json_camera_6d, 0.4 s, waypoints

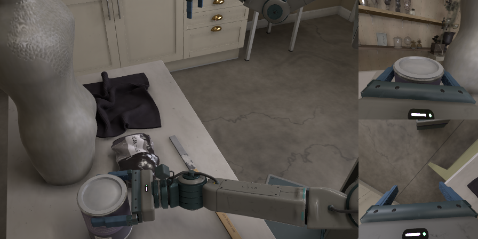R 67 -464 1371, 0 74 67, -41 61 -68, 110. L -178 178 724, -99 7 -7, -10 -67 74, 104. Camera 756, 1 -74 -67
{"right": {"position": [0.067, -0.464, 1.371], "rotation": [0.913, 0.276, -0.302, -0.409, 0.611, -0.678], "gripper": 0.110}, "left": {"position": [-0.178, 0.178, 0.724], "rotation": [-0.006, -0.741, -0.671, -0.104, -0.667, 0.738], "gripper": 0.104}}

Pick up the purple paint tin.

{"right": {"position": [0.069, -0.465, 1.372], "rotation": [0.913, 0.277, -0.300, -0.409, 0.609, -0.680], "gripper": 0.110}, "left": {"position": [-0.176, 0.099, 0.662], "rotation": [0.001, -0.741, -0.671, -0.078, -0.669, 0.739], "gripper": 0.088}}
